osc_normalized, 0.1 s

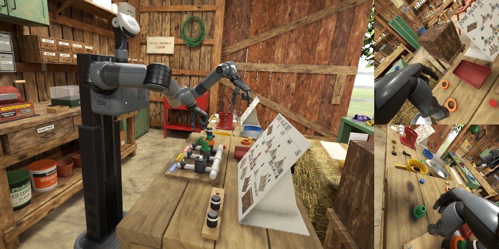R 403 215 110, 3 -3 -100, 61 79 0, 38, tips 17 19 124, 26 74 125, 6 74 124, -13 41 67. L 609 356 256, -1 0 -100, -99 17 1, 48, tips 17 -2 123, 28 -90 125, 6 -44 75, -13 -40 67. Base. Camera 784 -913 431, -36 90 -25, 92 38 4

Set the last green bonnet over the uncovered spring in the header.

[0.002, 0.076, -0.073, 0.012, 0.008, 0.097, 0.21, 0.000, 0.000, 0.000, 0.000, 0.000, 0.000, 0.000, 0.000, 0.000, 0.000, 0.000, 0.000, 0.000, 0.000, 0.000, 0.000, 0.000, 0.000, -0.02, 0.000, 0.000, 0.000, 0.000, 0.000, 0.000, 0.000, 0.000, 0.000, 0.000, 0.000, 0.000, 0.000, 0.000, 0.000]
